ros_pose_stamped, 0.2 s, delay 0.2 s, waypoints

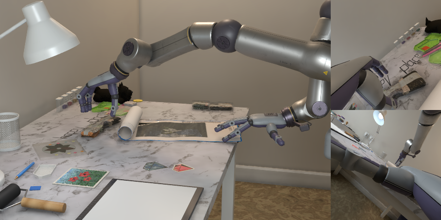R 334 278 715, 35 32 -88, 66 59 47, 106, tips 134 1 35, 30 126 133, 6 158 122, -21 151 116. L 751 518 805, 10 4 -99, -90 -41 -11, 74, tips 17 -6 137, 27 -97 138, 5 -96 138, -16 -97 134. Camera -645 1591 1284, 69 -68 -26, -70 -71 0
right_pose: {position: {x: 0.3344, y: 0.2779, z: 0.7146}, orientation: {x: 0.397, y: 0.885, z: 0.222, w: 0.097}}
right_gripper: {position: 0.1056}
right_thumb: {thumb_x: 0.1341, thumb_y: 0.0010, thumb_z: 0.0349}
right_index: {index_x: 0.0295, index_y: 0.1256, index_z: 0.1328}
right_middle: {middle_x: 0.0055, middle_y: 0.1580, middle_z: 0.1224}
right_ring: {ring_x: -0.0211, ring_y: 0.1506, ring_z: 0.1163}
left_pose: {position: {x: 0.7514, y: 0.5179, z: 0.8053}, orientation: {x: -0.840, y: 0.540, z: -0.032, w: 0.043}}
left_gripper: {position: 0.0740}
left_thumb: {thumb_x: 0.0166, thumb_y: -0.0060, thumb_z: 0.1368}
left_index: {index_x: 0.0266, index_y: -0.0967, index_z: 0.1382}
left_middle: {middle_x: 0.0055, middle_y: -0.0964, middle_z: 0.1375}
left_ring: {ring_x: -0.0160, ring_y: -0.0974, ring_z: 0.1337}

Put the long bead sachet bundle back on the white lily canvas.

right_pose: {position: {x: 0.3339, y: 0.2758, z: 0.7083}, orientation: {x: 0.396, y: 0.889, z: 0.209, w: 0.094}}
right_thumb: {thumb_x: 0.1341, thumb_y: 0.0010, thumb_z: 0.0348}
right_index: {index_x: 0.0284, index_y: 0.1147, index_z: 0.1373}
right_middle: {middle_x: 0.0055, middle_y: 0.1570, middle_z: 0.1225}
right_ring: {ring_x: -0.0209, ring_y: 0.1505, ring_z: 0.1163}
left_pose: {position: {x: 0.7511, y: 0.5189, z: 0.8013}, orientation: {x: -0.840, y: 0.539, z: -0.032, w: 0.044}}
left_gripper: {position: 0.0738}
left_thumb: {thumb_x: 0.0174, thumb_y: -0.0065, thumb_z: 0.1371}
left_index: {index_x: 0.0265, index_y: -0.0967, index_z: 0.1382}
left_ring: {ring_x: -0.0163, ring_y: -0.0976, ring_z: 0.1343}
